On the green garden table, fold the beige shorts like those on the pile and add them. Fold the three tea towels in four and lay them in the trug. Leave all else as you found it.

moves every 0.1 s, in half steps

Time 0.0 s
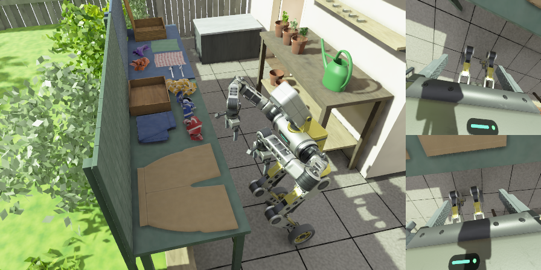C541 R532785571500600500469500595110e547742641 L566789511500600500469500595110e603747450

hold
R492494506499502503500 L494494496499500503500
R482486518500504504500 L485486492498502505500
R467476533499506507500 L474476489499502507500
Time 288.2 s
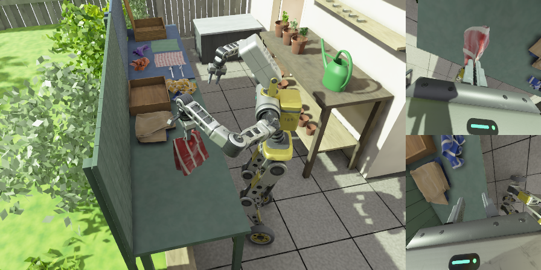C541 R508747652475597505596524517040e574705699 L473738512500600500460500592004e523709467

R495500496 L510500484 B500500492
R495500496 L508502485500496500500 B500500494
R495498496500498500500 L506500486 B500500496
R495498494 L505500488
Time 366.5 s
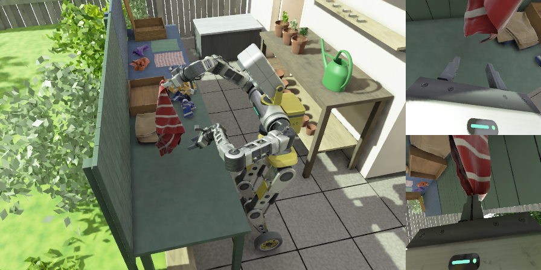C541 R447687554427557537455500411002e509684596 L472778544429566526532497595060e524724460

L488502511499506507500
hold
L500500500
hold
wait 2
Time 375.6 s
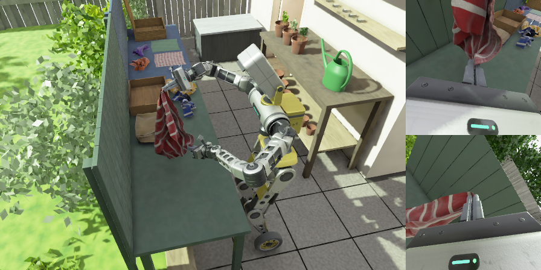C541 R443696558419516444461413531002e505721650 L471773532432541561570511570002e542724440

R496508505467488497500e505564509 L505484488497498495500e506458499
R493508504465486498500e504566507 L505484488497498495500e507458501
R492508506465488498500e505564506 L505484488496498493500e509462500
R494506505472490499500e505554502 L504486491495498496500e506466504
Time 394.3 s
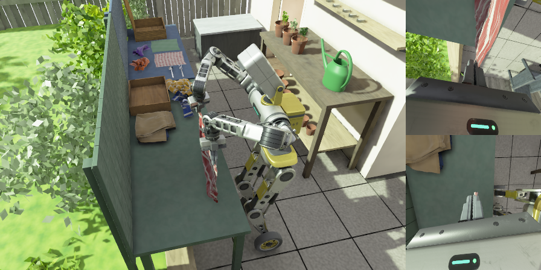C541 R485748580494594533593493537002e508689630 L504748476506594466598500517002e556684450

R487526500 L487526496
R482530500503500501500 L481530494e479526490
R477532498 L478532493501498502500
R473530496 L476532492
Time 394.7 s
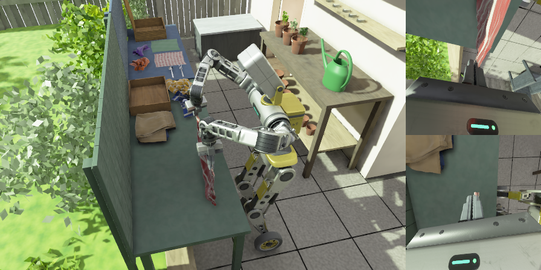C541 R480755579494594534593493537002e506692629 L499755475506594467598500518002e552688449

R471528497 L472528494e477522498
R470524498 L468524494e474528498
R468522494 L467520492e474526502
R465518493 L467518492e477516507
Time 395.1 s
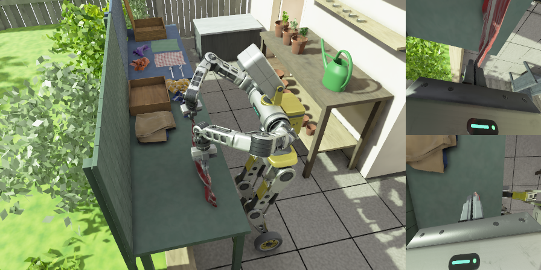C541 R474760578494594534593493537002e503696626 L493760474506594467598500519002e546693449

R465516493 L466516495
R465516493 L464516496
R465518493 L464518496
R465520493 L466520495
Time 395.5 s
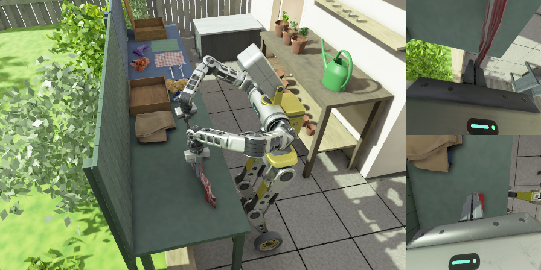C541 R466764577494594534593492537002e500699623 L485764472506594467598500518002e541696452

R468522494 L468522494
R468522494499500503500 L468522494
R470524493e494510483 L468524494
R469526496 L468524494501500502500
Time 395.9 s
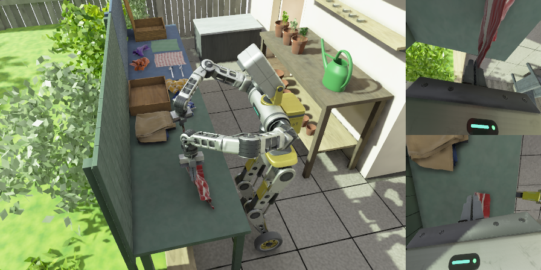C541 R459769576493594534593494537002e498702619 L478769471506594467598500518002e536699454

R470526495499500503500 L470526495499500503500e481530503
R470526495 L470528495
R470526495 L472528494499500503500
R472528494501500502500 L472526494
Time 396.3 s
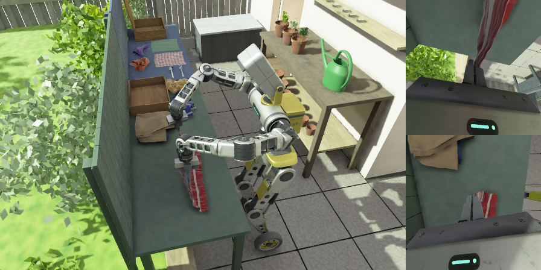C541 R452774574492594533593495537002e496706615 L471774470504594466598502519002e532705456

R473528496 L473528496
R473528496499500503500 L470528495499502503500
R470528495498500505500 L470528495500502504500
R470528495 L472528494500500504500
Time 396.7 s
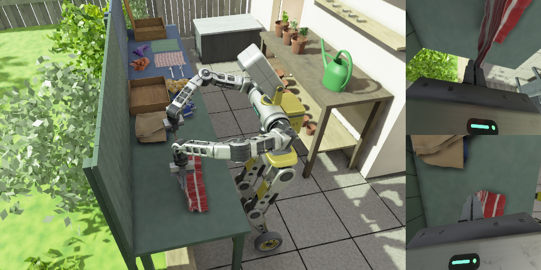C541 R446781573489594533593498537002e495711611 L465781469502594466598504518002e528709459

R472528494498500505500 L472528494499500507500
R472528494499500507500 L471528497499500507500
R472530494499498507500 L471530497499500507500
R472530494499498507500 L472530494498500505500
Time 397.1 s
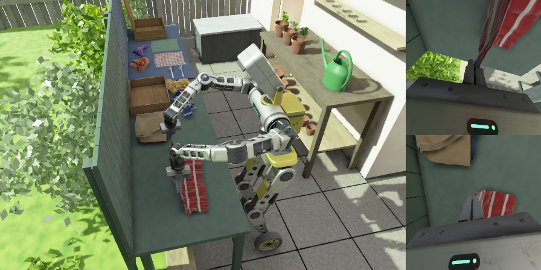C541 R440787572485593532593502537002e494716608 L459787468497594465598509518002e525714461

R473530496498500505500 L472530494498500505500
R474528498498500505500 L476528497498500505500
R479524498500500504500 L479524498498502505500e491510514
R485518497500500504500 L485516497500502504500
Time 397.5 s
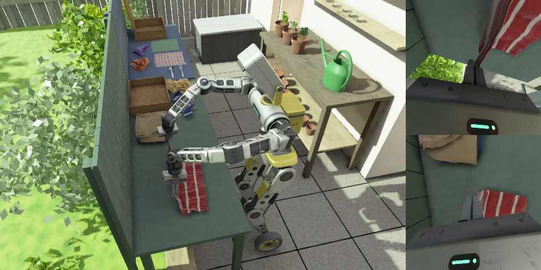C541 R435793571482593532593505537002e493721604 L454793467494593464598513518002e522718464

L492508497
hold
R500500500
L501500502498500501500
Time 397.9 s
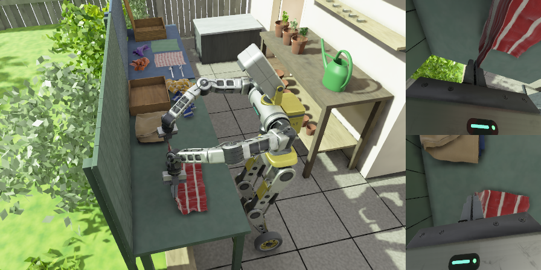C541 R434793571481593532593507537002e493722604 L454793467493593465597514518002e522719465

hold
L500500500500500500500
hold
hold
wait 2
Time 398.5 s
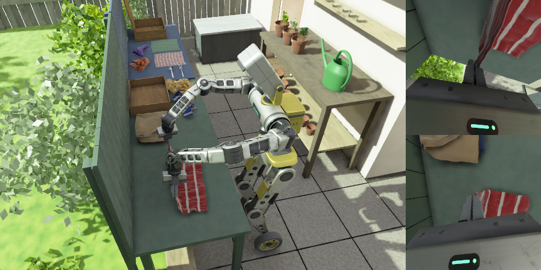C541 R435793571481593532593507537002e493722604 L454793467493593464597514518002e522719465

R507500501499502503500 L503500501499500503500
R516500501e502482513 L506500499500502504500
R523500502498502505500 L510500497499504507500
R530500501499502507500 L514502497497504508500e518498473
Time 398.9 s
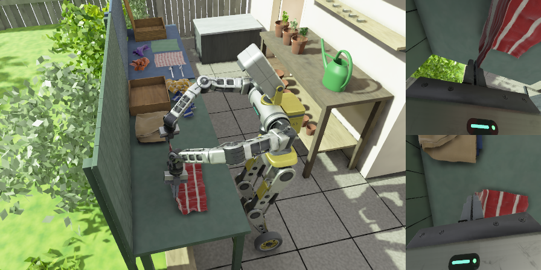C541 R438793571479593531593509536002e493719606 L455793467490593464597517517002e524717462

R532504501500502509500 L515504499498504510500e518502470
R532504501498502510500 L515504499498504510500e519500472
R532506501498504510500 L515504499498504510500
R532506501498504510500 L518506500498504510500
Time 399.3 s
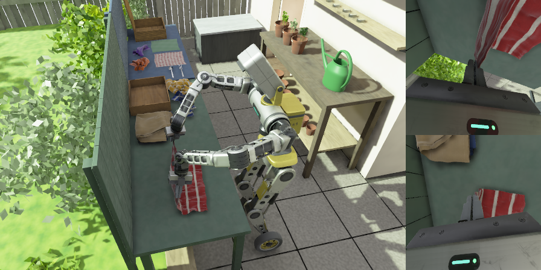C541 R445794572473591531593516534002e494716611 L458794466482591463596524514002e528717456

R532508501500502509500 L521508501498504510500
R530508502500502509500 L521508501498504510500
R530510502498502510500e499508521 L523508502499504512500e522506473
R530510502497502511500e498512523 L524510503499502512500e525516469
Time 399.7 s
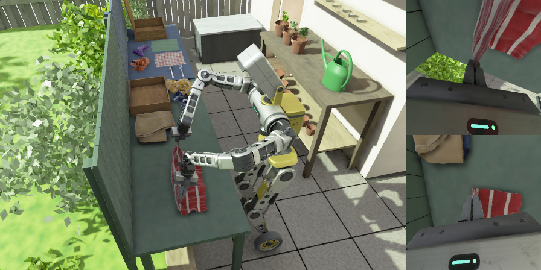C541 R451796572467589531592523533002e494715615 L463796467474589463594532511002e532717451

R529512503499500512500e499512521 L526514502499500512500
R527514504499500512500e498520519 L526514502499500512500
R527518504499500512500e498530521 L526516502499500512500
R526518502499500512500e498534517 L526516502499500512500
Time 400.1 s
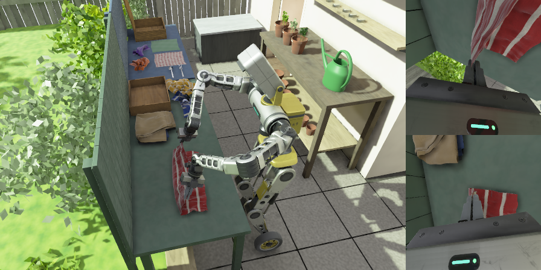C541 R458799573459586530589531533002e494719619 L468799467466586462591540510002e536719446

R525518501498500510500e498532514 L526520502498500510500
R523518502498500510500e499540516 L526520502498500510500e516522483
R521520502499500512500e500562522 L524518503499500512500e520532478
R524522503499500512500e506580529 L524520503499500512500
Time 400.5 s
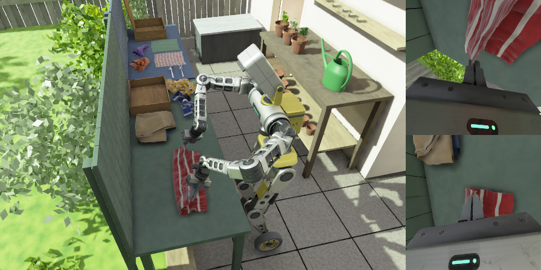C541 R463803573452583529587538532002e494729623 L474803468460583462588547510002e540724443

R524522503499500512500e510582524 L524522503498500510500
R522522504498500510500e514576518 L524524503498500510500
R520524503500502509500e514568515 L523524502500500509500
R520524503500500509500e516560510 L521524501499500507500
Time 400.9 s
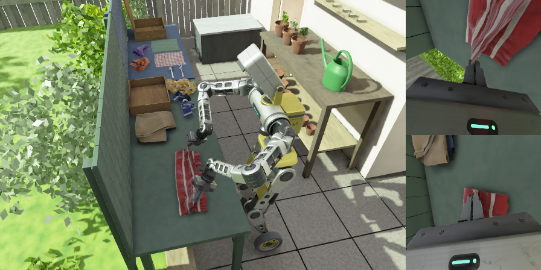C541 R468808574447580529584545531002e496745628 L479808469454580461584554510002e542728440

R521526501500500509500e518556509 L519526502499500507500
R519528502499500507500e520554508 L520526503497500508500e508530494
R519528502499500507500e520550508 L520528503497500508500e513540491
R517528502498500510500e521546505 L517528502500500509500
